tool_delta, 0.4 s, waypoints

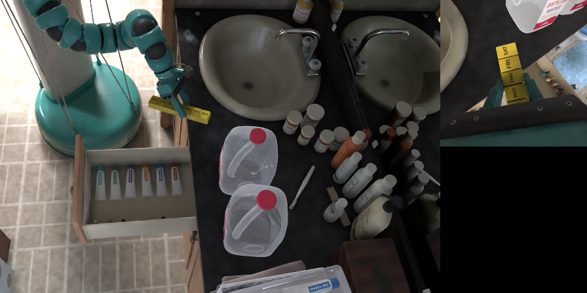R 31 1110 787, 46 80 -39, -31 -26 -91, 42. Camera 1444, 11 85 51, 99 -13 0

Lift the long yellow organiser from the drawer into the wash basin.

R576368508501501525490
